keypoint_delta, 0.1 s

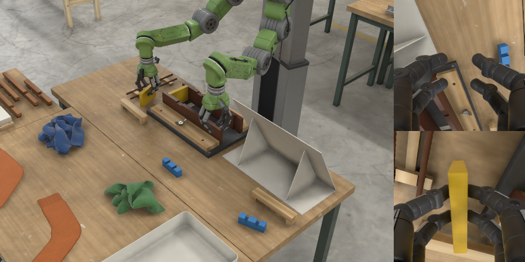R -215 1208 1918, 0 100 0, 88 0 -48, 12, tips 19 -14 146, 18 13 146, -18 14 145, -18 -14 145. L 72 1053 1436, 0 100 1, -93 0 -36, 29, tips 19 22 147, 18 -23 147, -18 -23 147, -18 23 147. Base. Camera 1273, 0 60 80, 100 -1 0

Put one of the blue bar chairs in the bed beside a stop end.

R504454496510501492492501509t500521489i500470483m500470483r500530483 L500500500497500498505500502i500500500m500500500r500500500
